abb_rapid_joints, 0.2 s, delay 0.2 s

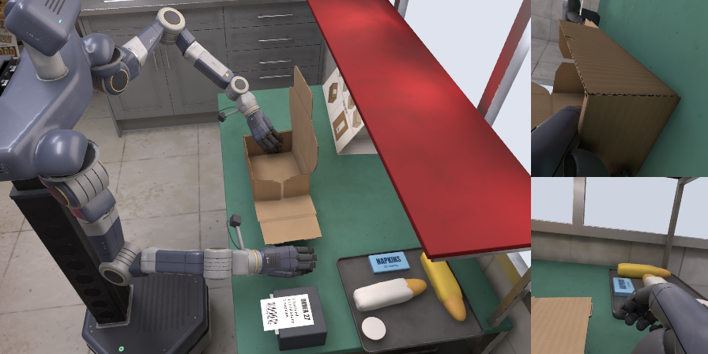R joints 39 10 -17 98 43 -50 -6, 565 -273 49, 50 44 -75, 87 -32 39, 68, tips 15 5 124, 21 88 125, 4 88 125, -13 89 121, -26 87 110. L joints 52 91 -124 84 -9 21 43, 565 185 25, 59 -8 -81, 2 100 -9, 4, tips 14 -37 124, 23 -56 124, 4 -55 125, -12 -54 121, -27 -53 109. Torso joints 581. Base. Camera 424 -879 982, 7 69 -72, 99 -12 -1
T_ROB_R: MoveAbsJ [39.4,10.0,-16.6,98.0,43.1,-50.0,-5.9], vmax, fine, tool0;
T_ROB_R: g_MoveTo 67.7;
T_ROB_R: Set_thumb [14.8,5.4,124.4];
T_ROB_R: Set_index [21.1,88.1,125.4];
T_ROB_R: Set_middle [4.3,88.0,125.4];
T_ROB_R: Set_ring [-12.8,88.5,121.3];
T_ROB_R: Set_little [-26.5,86.7,109.8];
T_ROB_L: MoveAbsJ [52.3,91.2,-124.0,84.2,-8.6,21.0,42.6], vmax, fine, tool0;
T_ROB_L: g_MoveTo 3.6;
T_ROB_L: Set_thumb [13.9,-36.9,124.1];
T_ROB_L: Set_index [22.9,-55.9,124.4];
T_ROB_L: Set_middle [3.6,-55.0,125.1];
T_ROB_L: Set_ring [-12.1,-53.8,120.6];
T_ROB_L: Set_little [-27.5,-52.7,108.8];
Set_torso [581.3];
Set_base [0.0,0.0,0.0];

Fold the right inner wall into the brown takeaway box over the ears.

T_ROB_R: MoveAbsJ [38.1,5.5,-16.6,96.2,48.3,-43.8,-4.1], vmax, fine, tool0;
T_ROB_R: Set_thumb [14.8,5.9,124.3];
T_ROB_R: Set_index [21.3,88.4,125.4];
T_ROB_R: Set_middle [4.3,88.2,125.4];
T_ROB_R: Set_ring [-12.8,88.3,121.2];
T_ROB_R: Set_little [-27.4,90.3,108.5];
T_ROB_L: MoveAbsJ [52.7,90.4,-123.7,83.8,-8.9,21.0,41.6], vmax, fine, tool0;
T_ROB_L: g_MoveTo 0.0;
T_ROB_L: Set_thumb [13.2,-65.0,111.1];
T_ROB_L: Set_index [20.2,-40.0,116.8];
T_ROB_L: Set_middle [4.4,-46.6,120.9];
T_ROB_L: Set_ring [-11.7,-51.0,119.6];
T_ROB_L: Set_little [-27.4,-52.5,108.7];
